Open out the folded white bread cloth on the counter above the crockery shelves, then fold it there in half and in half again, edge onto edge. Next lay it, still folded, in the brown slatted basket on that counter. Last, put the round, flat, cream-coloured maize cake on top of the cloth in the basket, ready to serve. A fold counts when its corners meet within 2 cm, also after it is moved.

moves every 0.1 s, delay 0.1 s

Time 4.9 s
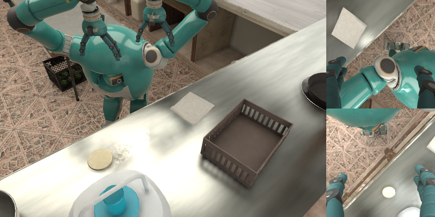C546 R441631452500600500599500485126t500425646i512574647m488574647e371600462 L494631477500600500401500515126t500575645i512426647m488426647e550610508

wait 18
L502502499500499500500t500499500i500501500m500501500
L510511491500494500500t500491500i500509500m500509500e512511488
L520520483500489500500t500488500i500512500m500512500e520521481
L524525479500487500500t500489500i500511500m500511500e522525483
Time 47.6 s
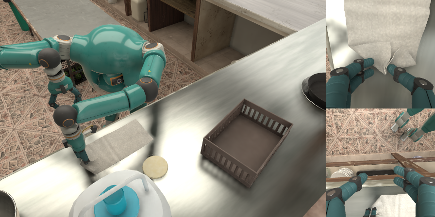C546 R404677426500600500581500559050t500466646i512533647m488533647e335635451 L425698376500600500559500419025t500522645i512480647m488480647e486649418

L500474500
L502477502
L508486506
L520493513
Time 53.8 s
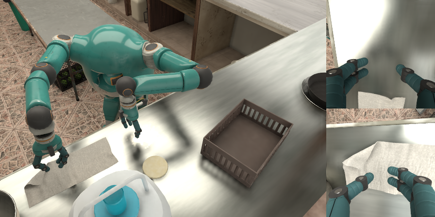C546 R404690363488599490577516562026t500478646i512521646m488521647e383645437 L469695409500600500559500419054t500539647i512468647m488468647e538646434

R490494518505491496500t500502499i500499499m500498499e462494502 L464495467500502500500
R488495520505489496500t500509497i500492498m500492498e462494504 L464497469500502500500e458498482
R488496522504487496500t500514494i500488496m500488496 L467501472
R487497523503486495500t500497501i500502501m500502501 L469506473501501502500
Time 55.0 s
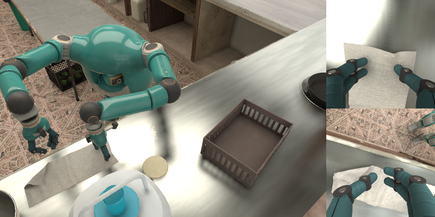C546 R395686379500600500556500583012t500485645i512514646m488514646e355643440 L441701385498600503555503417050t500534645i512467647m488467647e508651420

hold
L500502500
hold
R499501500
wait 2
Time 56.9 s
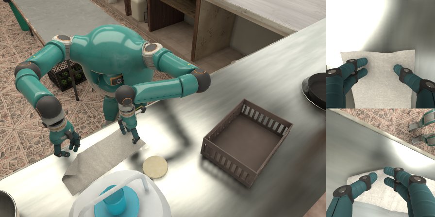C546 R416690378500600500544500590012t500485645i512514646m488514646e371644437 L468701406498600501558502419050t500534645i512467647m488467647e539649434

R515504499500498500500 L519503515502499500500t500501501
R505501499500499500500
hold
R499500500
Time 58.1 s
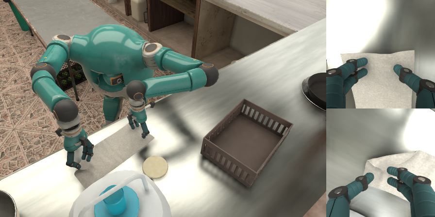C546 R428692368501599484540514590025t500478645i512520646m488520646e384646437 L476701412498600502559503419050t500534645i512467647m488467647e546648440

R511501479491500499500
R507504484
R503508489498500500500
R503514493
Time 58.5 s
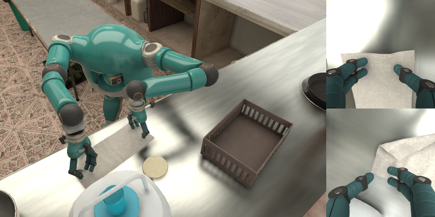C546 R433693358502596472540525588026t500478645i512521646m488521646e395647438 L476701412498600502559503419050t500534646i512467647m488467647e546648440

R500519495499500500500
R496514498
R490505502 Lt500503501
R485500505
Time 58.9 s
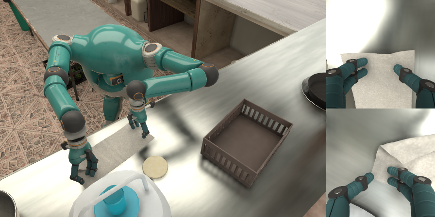C546 R432699356502596471540526588026t500478645i512521646m488521646e395651438 L476701412498600502559503419050t500534646i512467647m488467647e546648440

R481500507 Lt500503500
R481501507e466494498
R482500506
R484499506
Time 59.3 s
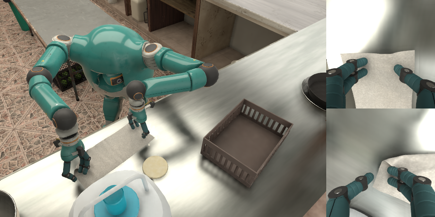C546 R424699359502595470540527588026t500478645i512521646m488521646e380649436 L476701412498600502559503419050t500534645i512467647m488467647e547648440

R484500506 Lt500502501
R483500505
R484498505
R484497505
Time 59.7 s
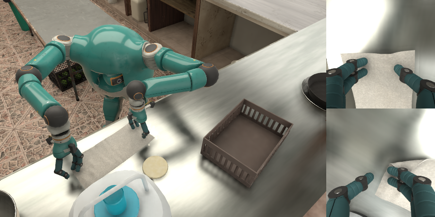C546 R417698362502595470540526588026t500478645i512521646m488521646e369648436 L476701412498600502559503419051t500534645i512467647m488467647e546648440

R485497504
R485496504
R486495504
R491496503
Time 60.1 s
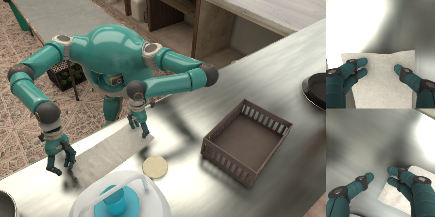C546 R410696364502595470540526588026t500478645i512521646m488521646e361648437 L476701412498600502559503419050t500534645i512467647m488467647e546648440

hold
Lt500501501
hold
R500500500501501500500 L500501500t500497501i500504500m500504500
R500496502503507499500 L500491500500499499500t500488500i500512500m500512500
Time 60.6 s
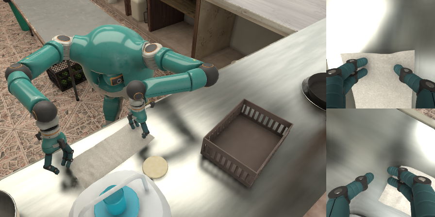C546 R409696365502596471540526588026t500478645i512521646m488521646e359647438 L476701412498600502559503419050t500534646i512467647m488467647e546648440

R501491505505514497500 L500479501498499498500i500512500m500512500
R501489507505517496500 L499478501498497499500t500491498i500506499m500506499
R500491508505518496500 L498486501500495500500t500496500i500503500m500503500e496490500
R500492506505518496500 L495492500500493500500t500493498i500505499m500505499e496494498
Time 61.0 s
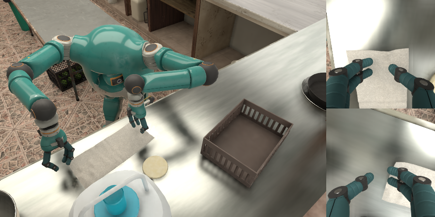C546 R409693367501597476556519581026t500478645i512521646m488521646e361646438 L476695412500600500561500421028t500523645i512478647m488477647e546646440

R501493505505517497500 L493496500500492500500t500486495i500511497m500511497e495498496
R501495503504517497500 L495499500500494500500t500501500i500501500m500501500
R501498503503518497500 Li500497501
R501499502503518497500e504496501 L499499500t500508503
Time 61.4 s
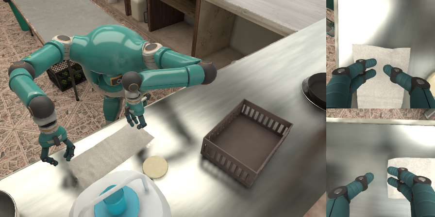C546 R409690369501598482574511566026t500478645i512521646m488521646e364644438 L474693412500600500568500427012t500513643i512484645m488484645e544644439

R501500501503518497500
R502500500502518497500
R503500500502518497500
R504501500503518498500
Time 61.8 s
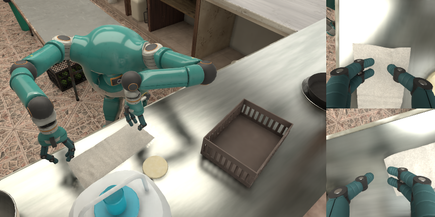C546 R410689370501599487591504540026t500478645i512521646m488521646e366643438 L474692412500600500569500428024t500521646i512480646m488480646e544644439

R505501500503518498500
R506500500502518498500
R506500500502518498500
R507501500502518498500
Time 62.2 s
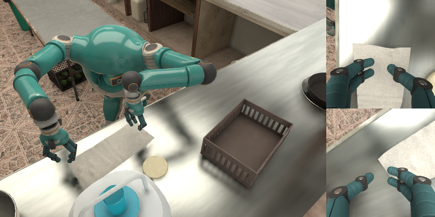C546 R412689370501600490599500514026t500478645i512521646m488521646e370644437 L474692412500600500569500428024t500521646i512480646m488480646e544644439

R508501499502518498500
R508501499501518498500
R509501499501518498500
R509501499502518498500
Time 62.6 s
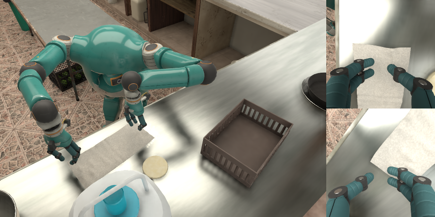C546 R415690370502600492599497486026t500478645i512521646m488521646e375644437 L474692412500600500569500428024t500521646i512480646m488480646e544644439

R510501499502518498500
R511502498501518499500
R511502498501518499500
R512502498501519498500
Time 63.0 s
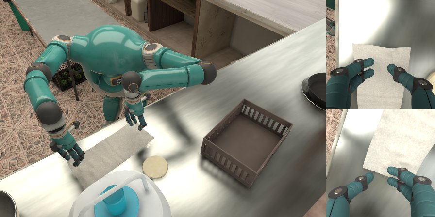C546 R420690369503600494591495459026t500478645i512521646m488521646e382645437 L474692412500600500569500428024t500521646i512480646m488480646e544644439

R513502498501519498500
R513503498501518498500
R512503498501517499500
R507502499500511499500
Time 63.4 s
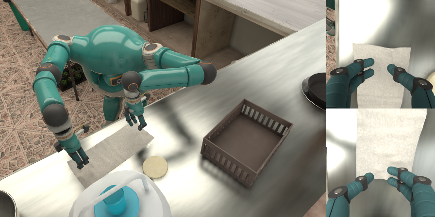C546 R425691368505600495575493435026t500478645i512521646m488521646e390646438 L474692412500600500569500428024t500521646i512480646m488480646e544644439

R503500500
hold
hold
R501513499501499501500 L499513498503500502500
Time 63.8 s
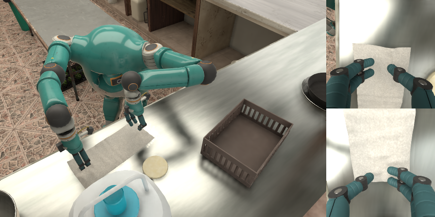C546 R427692368505600495568493427026t500478645i512521646m488521646e393647438 L473692412500600500569500428024t500521646i512480646m488480646e544644439

R501525498 L497524496504499504500
R501526498501499501500 L498524497
R500517499 L500517499
R501509501 L500509500500500500500
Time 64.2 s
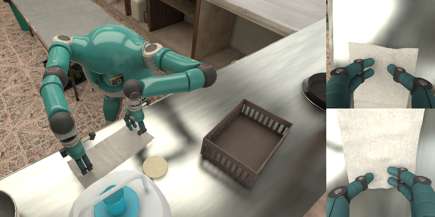C546 R427700367504600496569494428026t500478645i512521646m488521646e395651438 L473700411496600503570505428024t500521646i512480646m488480646e544647438

R501506500
hold
hold
R501504498t500497502
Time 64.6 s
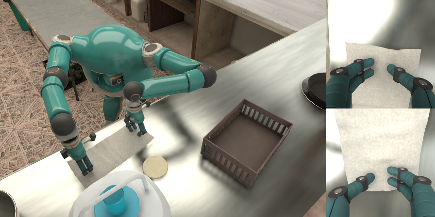C546 R427701368503600496569495428024t500480644i512521646m488521646e394652438 L473701411496600503570505428023t500521645i512480646m488480646e544648438

R501503498t500499501i500498500m500499500 Lt500502501
Rt500503500i500496499m500496499
Rt500504499i500495499
Ri500497499
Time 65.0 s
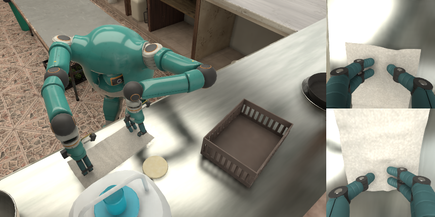C546 R427701368503600496570495428022t500481644i512519646m488519646e395652438 L473701411497600503570504428023t500521645i512480646m488480646e544648438

Rt500500501i500499500
Rt500498501 Lt500503501
Ri500501501m500500501
Rt500500501i500499500m500498500 Lt500497501i500504500m500504500
Ri500498500
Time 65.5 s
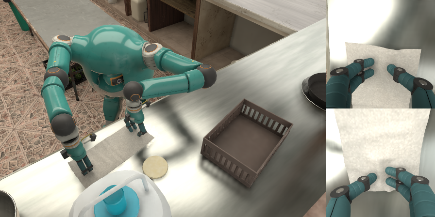C546 R427701368504600496570495428016t500484643i512517646m488517646e395652438 L473701411497600503570504428024t500521645i512480646m488480646e544648438

Rt500501500i500497499m500497499 Lt500496500i500504500m500504500
Rt500501500 Lt500496500i500504500m500504500
Rt500501500i500498500m500498500 Lt500496500i500504500m500504500
Lt500497501i500504500m500504500
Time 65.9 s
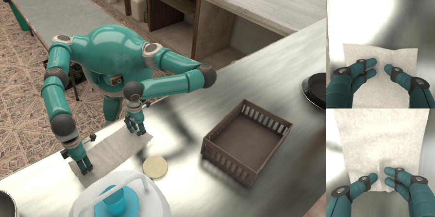C546 R427701368504600496570495428012t500486643i512514645m488514645e395652438 L473702411496600503570504428013t500515645i512485646m488485646e544648438

Lt500497501i500505500m500504500
Rt500501501i500499500m500499500 Lt500497501m500504500
Ri500499500 Lt500497501i500505500m500505500
Ri500498500m500498500 Lt500497501i500505500m500505500
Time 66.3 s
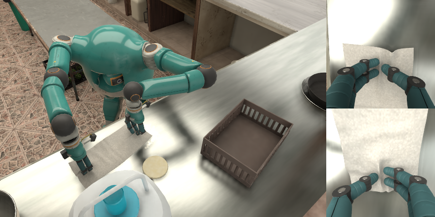C546 R427701368504600496570495428009t500488643i512513646m488513645e395652438 L473702411496600503570505428002t500509645i512490646m488490646e544648438

Rt500500501 Lt500497501i500505500m500505500
Rt500501501i500498500m500498500 Lt500497501i500505500m500505500
Rm500498500 Lt500496501i500505500m500505500
Rt500501500i500498500m500498500 Lt500498500i500506500m500506500
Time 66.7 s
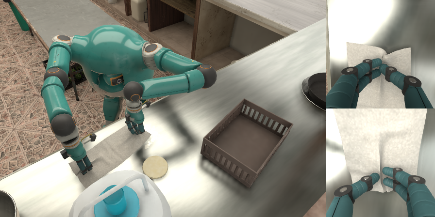C546 R427701368504600496570495428005t500490643i512511646m488512645e395652438 L473701411496600503570505428000t500506646i512495647m488494647e544648438

Rt500501500i500498500m500498500 Lt500497498i500503498m500504498
Ri500498500m500498500 Lt500493497i500506497m500507497
Lt500492497
Ri500498500m500498500
Rt500501501
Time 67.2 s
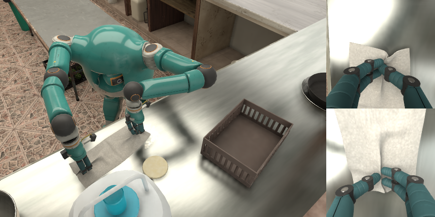C546 R427701368504600496570494428001t500491643i512509645m488509645e395652438 L473701411496600503570505428000t500504645i512498646m488495647e544648438

hold
Rt500501500i500499500m500499500
Rt500501500i500498500m500498500
hold
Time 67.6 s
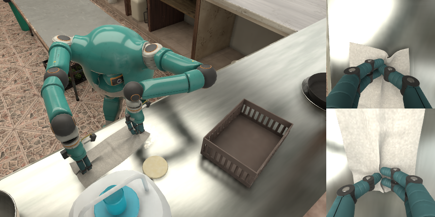C546 R427701368504600496570494428000t500493643i512508645m488508645e395652438 L473701411496600503570505428000t500504645i512498646m488495647e544648438

hold
Rt500501500m500498500
hold
R500498500 L500499501500500499500
R500492500t500502500i500498500 L500492501499500498500
R500486499499500499500i500498499 L500486500498500497500
R500484500m500498499 L500484500498500498500
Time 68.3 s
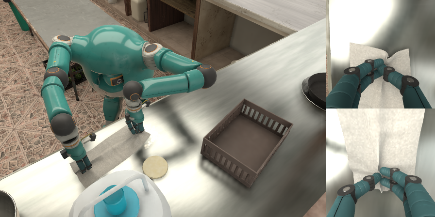C546 R427700368504600496570495428000t500493644i512507646m488506646e395651438 L473700411497600502570504428000t500502645i512498646m488497647e544647438

R499489501t500502499i500497499 L500489501498500498500
L500496500499500499500
hold
Lt500503500i500498500m500499500
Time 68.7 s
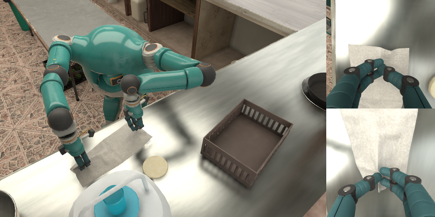C546 R427695368505600495569493428000t500493644i512506646m488506646e395649438 L473695411500600500570500428000t500503645i512498646m488497647e543646438

hold
Li500499500m500499500
Lt500499500i500501500m500500499
Lm500501499
hold
Lm500501500
Lt500501500i500500499m500499500
Li500499500
hold
Lt500500499i500501500m500501500
hold
Lt500499500
Lt500499500
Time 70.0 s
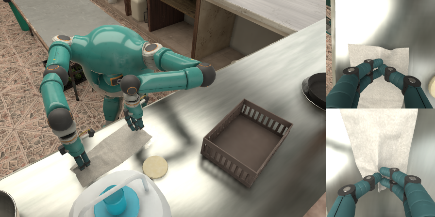C546 R427695368505600495569493428000t500493644i512506646m488506646e395649438 L473695411500600500570500428000t500504644i512497646m488496646e543646438

hold
Lt500500499
Lt500500499i500500499
hold
Lt500499500m500501499
L500500500501500501500m500500499
L497502500502499502500t500507501i500493501m500492500
L496505500503498503500t500518501i500482501m500482501
L496505500t500521501i500479501m500483501
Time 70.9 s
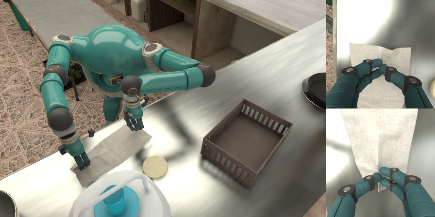C546 R427695368505600495569493428000t500493644i512506646m488506646e395649438 L472696411498600502570503429000t500508645i512493646m488493646e543646438

L498504500501499501500t500517500i500483500m500483500
L499503500t500509500m500490500
L500503500i500496500
L500503500t500501500i500499500m500498500
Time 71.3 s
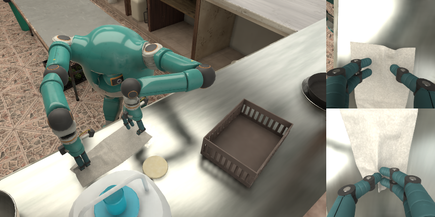C546 R427695368505600495569493428000t500493644i512506646m488506646e395649438 L471698411496600503571505430036t500527645i512474646m488475647e543647437

L500502500
L500501500t500499500
hold
hold
L500507500
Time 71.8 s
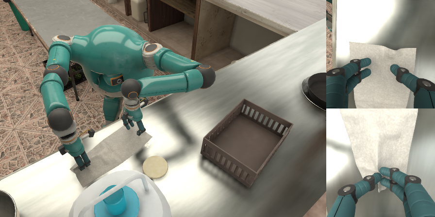C546 R427695368505600495569493428000t500493644i512506646m488506646e395649438 L471698411496600503571505430036t500527645i512474646m488474647e543647437

L500513500
L500510500
L500504500
Lt500501501
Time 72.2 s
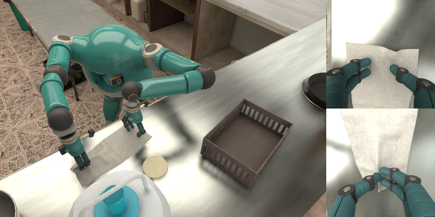C546 R427695368505600495569493428000t500493644i512506646m488506646e395649438 L471701411497600503571505430035t500526645i512474646m488474647e543648437

hold
Lt500497501i500504500m500504500
Lt500496500m500505500
Lt500496500i500504500m500505500
Lt500496500i500504500m500505500
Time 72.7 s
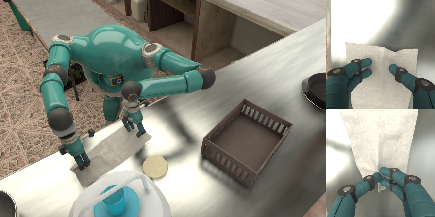C546 R427695368505600495569493428000t500493644i512506646m488506646e395649438 L471701411497600503571504430030t500524645i512476646m488477647e543648437

Lt500497501i500504500m500505500
Lt500497501i500504500m500505500
Lt500497501i500504500m500505500
Lt500497501i500504500m500505500
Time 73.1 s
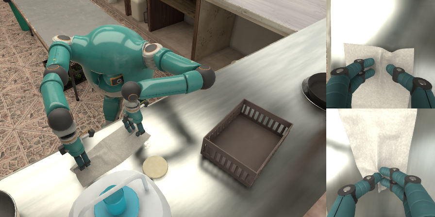C546 R427695368505600495569493428000t500493644i512506646m488506646e395649438 L471701411497600503571504430020t500519645i512481646m488482647e543648437

Lt500497501i500504500m500505500
Lt500497501i500504500m500505500
Lt500496501i500504500m500505500
Lt500496501i500504500m500505500
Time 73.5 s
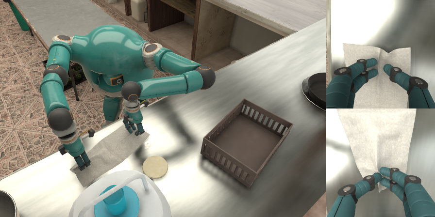C546 R427695368505600495569493428000t500493644i512506646m488506646e395649438 L471701411497600503571504430010t500513645i512485646m488488647e543648437

Lt500496501i500505500m500505500
Lt500496501i500505500m500505500
Lt500496501i500505500m500506500
Lt500496500i500505500m500506499
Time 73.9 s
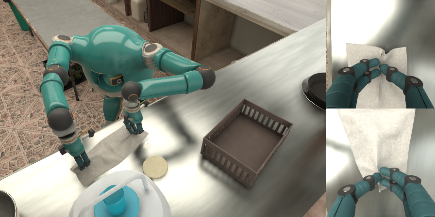C546 R427695368505600495569493428000t500493644i512506646m488506646e395649438 L471701411496600503571505430000t500507645i512491647m488493647e543649437

Lt500495500i500505500m500506499
Lt500500499i500505500m500502499
Li500506500
Lt500496498i500503498m500505498
